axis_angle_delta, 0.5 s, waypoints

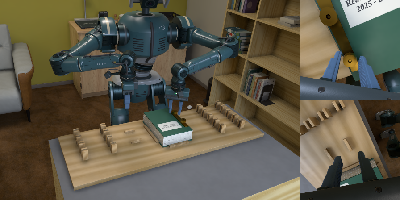R 407 -194 990, 1 -1 -100, -99 16 -1, 31. L 406 48 919, 0 0 -100, -49 -87 0, 34. Base. Camera 1456 -485 1609, -82 31 -48, 32 94 6

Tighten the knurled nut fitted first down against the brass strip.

right position: 0.0 0.0 0.0
left position: 0.3 0.1 2.0; rotation: 0.00 0.00 1.00 41.8; gripper: 3.8
